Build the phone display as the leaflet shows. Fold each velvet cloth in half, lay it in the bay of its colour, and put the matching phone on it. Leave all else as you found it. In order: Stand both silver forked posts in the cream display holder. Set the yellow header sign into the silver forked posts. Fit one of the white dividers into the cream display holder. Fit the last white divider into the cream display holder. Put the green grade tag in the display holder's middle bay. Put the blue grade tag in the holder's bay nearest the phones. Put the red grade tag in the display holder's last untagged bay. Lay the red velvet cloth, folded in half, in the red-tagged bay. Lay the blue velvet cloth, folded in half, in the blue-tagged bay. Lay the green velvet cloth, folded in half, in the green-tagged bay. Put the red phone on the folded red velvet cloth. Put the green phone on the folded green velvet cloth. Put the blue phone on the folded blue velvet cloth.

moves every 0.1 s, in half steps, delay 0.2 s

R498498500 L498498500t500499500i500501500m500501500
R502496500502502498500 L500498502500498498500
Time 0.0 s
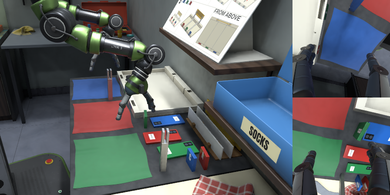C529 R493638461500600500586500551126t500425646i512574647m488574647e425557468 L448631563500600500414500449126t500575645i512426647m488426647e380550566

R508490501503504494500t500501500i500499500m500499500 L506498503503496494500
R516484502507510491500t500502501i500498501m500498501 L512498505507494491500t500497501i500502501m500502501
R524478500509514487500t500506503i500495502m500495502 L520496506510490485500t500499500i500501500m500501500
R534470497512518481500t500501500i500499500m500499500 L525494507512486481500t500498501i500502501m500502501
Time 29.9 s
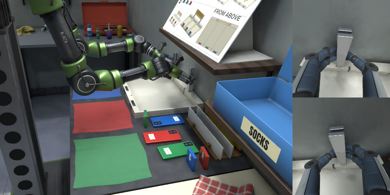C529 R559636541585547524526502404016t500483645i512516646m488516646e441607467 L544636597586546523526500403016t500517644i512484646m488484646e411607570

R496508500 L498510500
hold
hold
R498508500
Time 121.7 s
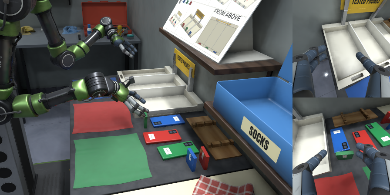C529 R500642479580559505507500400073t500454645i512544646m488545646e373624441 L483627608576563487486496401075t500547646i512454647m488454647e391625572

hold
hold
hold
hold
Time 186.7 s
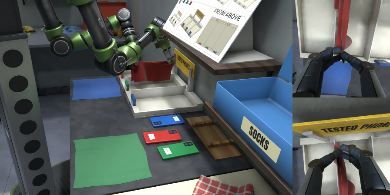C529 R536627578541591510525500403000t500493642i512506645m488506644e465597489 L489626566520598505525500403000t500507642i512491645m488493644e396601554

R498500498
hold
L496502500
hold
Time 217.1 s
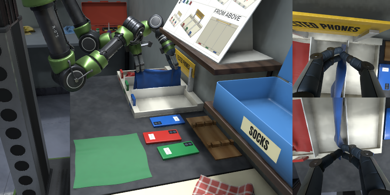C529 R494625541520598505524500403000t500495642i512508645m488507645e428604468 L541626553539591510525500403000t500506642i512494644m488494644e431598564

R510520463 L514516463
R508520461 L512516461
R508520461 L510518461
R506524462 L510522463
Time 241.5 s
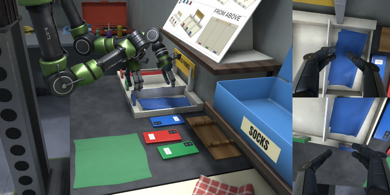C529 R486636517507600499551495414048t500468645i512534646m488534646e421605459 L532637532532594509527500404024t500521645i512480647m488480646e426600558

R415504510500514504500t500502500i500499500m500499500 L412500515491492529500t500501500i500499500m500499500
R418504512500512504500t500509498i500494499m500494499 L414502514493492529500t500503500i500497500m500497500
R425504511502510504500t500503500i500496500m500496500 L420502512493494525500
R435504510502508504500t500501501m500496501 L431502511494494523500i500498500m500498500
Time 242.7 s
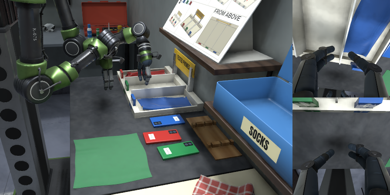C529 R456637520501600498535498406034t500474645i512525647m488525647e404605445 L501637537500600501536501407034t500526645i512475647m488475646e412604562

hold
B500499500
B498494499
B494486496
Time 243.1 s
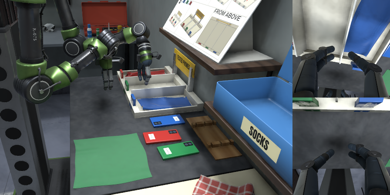C529 R456637520500600498535498406034t500474645i512525647m488525647e404605445 L501637537499600501536501407034t500526645i512475647m488475646e412604562

B489476494
B485467492
B482459489
R499498494 B479452487
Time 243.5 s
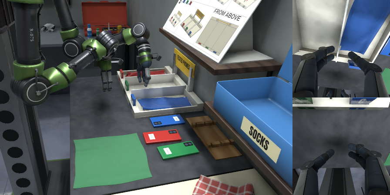C529 R455637514500600498534498406034t500474645i512525647m488525647e402605438 L500637531499600501535501406034t500526645i512475647m488475646e411604555

B477447486
B475443486
B474440485
B473439484
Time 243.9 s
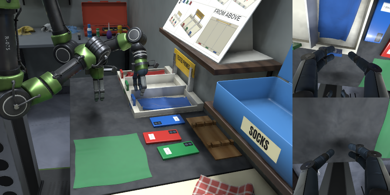C529 R450637489500600498531498405034t500474645i512525647m488525647e395605416 L495637504499600501531501405034t500526645i512475647m488475646e408604533

B473440484
B474442485
B476445486
B478450487
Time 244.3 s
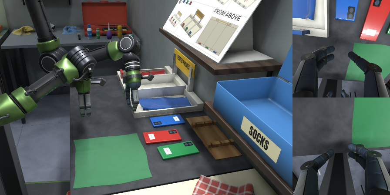C529 R442637457500600498526498403034t500474645i512525647m488525647e383605387 L488637470499600501527501404034t500526645i512475647m488475646e402604504

B481456489
B484463490
B488471492
B492481495
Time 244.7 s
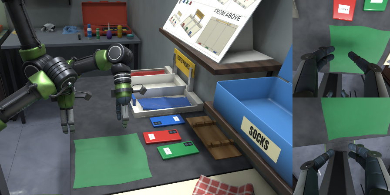C529 R434637431500600499522499403034t500474645i512525647m488525647e373605364 L481637442499600502523502403034t500526645i512475647m488475646e397604479

R499500506500500500500 B496491498
R499500506
hold
hold
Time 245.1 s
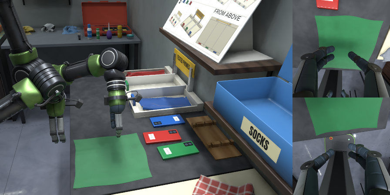C529 R430637421500600499521499402034t500474645i512525647m488525647e369605355 L477637431499600502521502402034t500526645i512475647m488475646e394604469

hold
hold
hold
hold
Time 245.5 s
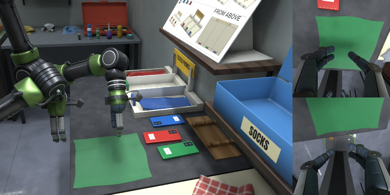C529 R431637422500600499521499402034t500474645i512525647m488525647e368605355 L478637432499600501521501402034t500526645i512475647m488475646e394604469

hold
hold
hold
hold
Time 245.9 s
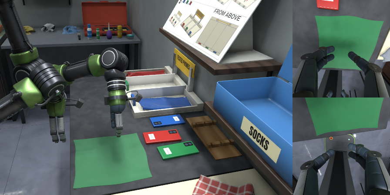C529 R431637421500600499521499402034t500474645i512525647m488525647e368605355 L478637431499600501521501402034t500526645i512475647m488475646e394604469

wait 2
R504504498 L504502500
R510508497 L510508499
R520514496 L520514496
R529520495 L529520495
R539526494500498500500 L539526496500498500500
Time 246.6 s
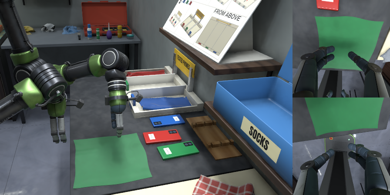C529 R431637421500600499521499402034t500474645i512525647m488525647e369605355 L478637431499600501521501402034t500526645i512475647m488475646e394604469

R545532492 L545532494
R549536491 L547538495
R547540491 L547540493
R541540492 L541540494
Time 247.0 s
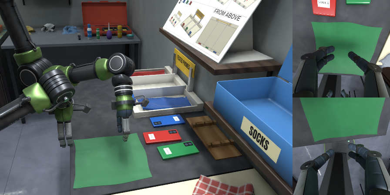C529 R437641420500600499521499402034t500474645i512525647m488525647e371605358 L484642430499600501522502402034t500526645i512475647m488475646e399603468

R535540493 L535538495
R527534495 L526534497
R522530496 L520528498
R516524498 L514522497
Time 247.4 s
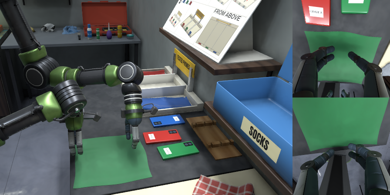C529 R445648419499600499522499402034t500474645i512525647m488525647e374605360 L492649429499600501522502402034t500526645i512475647m488475646e405601467

R510518499 L510516499
L506510499
hold
R500500500
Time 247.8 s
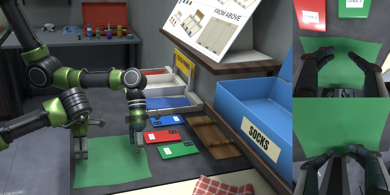C529 R448653418500600499521499402034t500474645i512525647m488525647e376606361 L495653429499600501522501402034t500526645i512475647m488475646e408600466

hold
hold
R500508496 L498508500
R501518492 L500516502
R501524492 L500522502
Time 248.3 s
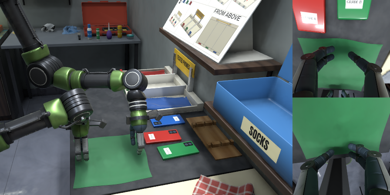C529 R449654418500600499521499402034t500474645i512525647m488525647e376606362 L495654429499600501522501402034t500526645i512475647m488475646e408600466

R498524496 L500522502
R498520498 L498520500
R498516500 L498516500
R498512500 L498512500
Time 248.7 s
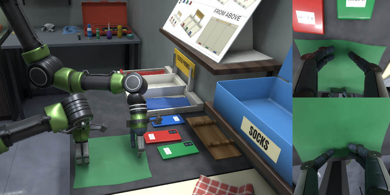C529 R449657417500600499521499402034t500474645i512525647m488525647e376606362 L496657429499600501522501402034t500526645i512475647m488475646e408600466

R498508500 L498508500
hold
Ri500500499
hold
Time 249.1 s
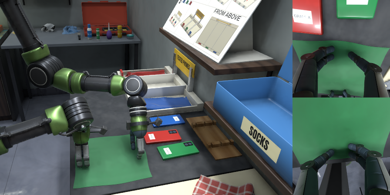C529 R449659417500600499521499402034t500474645i512525647m488525647e376606361 L496659429499600501522501402033t500526645i512475647m488475646e408600466

hold
R498502500
R498504500 L498504500
Rt500504499i500497500m500496499 Lt500497499i500503499m500503499
Rt500508498i500494499m500493498 Lt500494499i500505499m500505499
Rt500511497i500492498m500490498 Lt500491498i500507499m500507499
L498502502i500507499m500505499
Rt500508498i500494499m500491498 L498502502t500490497i500510498m500507498
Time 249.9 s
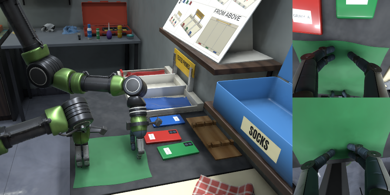C529 R449660417500600499521499402027t500478644i512521646m488523646e376606361 L496659429499600501522501402029t500523645i512476646m488478646e408600466

Rt500494503i500504502m500501501 Lt500504502i500501501m500497501
Rt500493503i500505502 Lt500505503i500499501m500497502
Rt500494503i500503502m500502502 Li500500501
Rt500498502i500500501m500500501 Lt500501502i500502501m500501501
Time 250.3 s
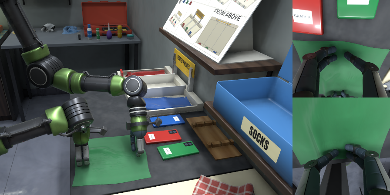C529 R449660417500600498521499402018t500483644i512518645m488518645e376606361 L496660429499600501522502403020t500518644i512480646m488482645e408600466

Rt500501500i500498500m500499500 Lt500498500i500502500m500503500
Rt500506498i500494498m500495498 Lt500494498i500506498m500506498
Rt500507497i500493498m500494498 Lt500493498i500507498m500507498
Rt500507498 Lt500495498
Rt500506498i500495499m500494499 Lt500497499
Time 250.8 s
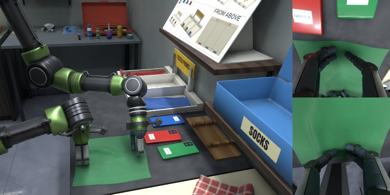C529 R449660417500600499521499402018t500483644i512518646m488518646e376606361 L496659429499600501522501403017t500516645i512480646m488483646e408600466

Rt500506498i500495498m500493498 Lt500497499i500506499m500502499
Rt500506498i500494498m500493498 Lt500496499i500507498m500503499
Rt500492504i500505502m500505502 Lt500495498i500508498m500505499
Rt500495503i500503502m500503502 Lt500493497i500510497m500507498
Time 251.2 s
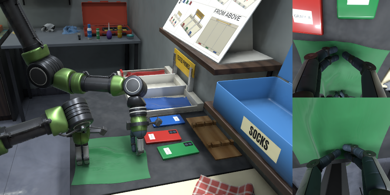C529 R449660417500600499521499402003t500492641i512511644m488512644e376606361 L496660429499600501522502403007t500510643i512483645m488488645e408600466

Rt500493504i500504503m500503503
Rt500498501i500501501m500501501 Lt500497500i500504500m500502500
Rt500503499i500497499m500498499 Lt500500501i500500501m500500501
Rt500506498i500495499m500496499 Lt500502502i500499501m500499501
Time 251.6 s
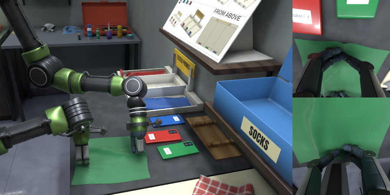C529 R449660417500600499521499402006t500489644i512512645m488512645e376606361 L496660429499600501522501402000t500504640i512493643m488494643e408600466

Rt500507498i500495499m500496499 Lt500502502i500499501m500499501
Rt500507497i500494498m500495498 Lt500502502i500498501
Rt500503499i500496499m500497499 Lt500506503i500497503m500497502
Rt500494504i500502502m500502503 Lt500502501i500498501m500499501
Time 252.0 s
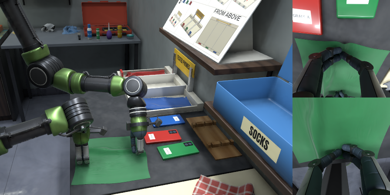C529 R449660417500600499521499402000t500494642i512510645m488509645e376606361 L496660429499600501522501402000t500505642i512493644m488493644e408600466

Rt500495503i500503502m500504502 Lt500498499i500501500m500502500
Rt500501500i500499500m500499500 Lt500495498i500502499m500504499
Rt500498501i500502501m500502501 Lt500497499i500501500m500503499
Rt500501500i500499500m500499500 Lm500501499
